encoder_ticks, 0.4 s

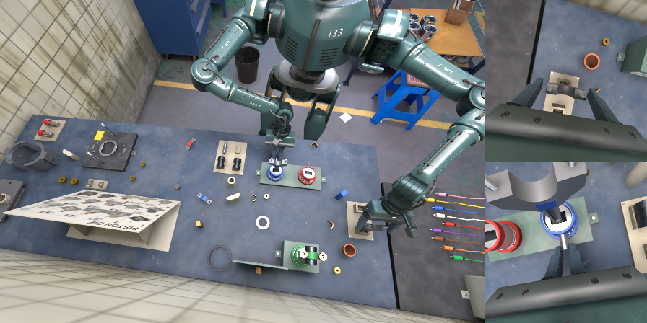R joints 85 16 -110 112 51 -71 92, 411 10 872, 40 10 -91, 26 -97 0, 14. L joints 100 58 -116 85 82 -59 46, 566 397 933, 32 10 -94, 26 -97 -1, 86. Torso joints 416. Base. Camera 814 56 1697, -37 -19 -91, -38 92 -4
3015,2228,794,3321,2628,1235,3099,14,3189,2704,724,3018,2979,1378,2575,86,416,0,0,2048

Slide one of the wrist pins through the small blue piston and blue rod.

3015,2226,799,3299,2635,1244,3081,0,3189,2704,723,3018,2979,1378,2576,86,416,0,0,2048
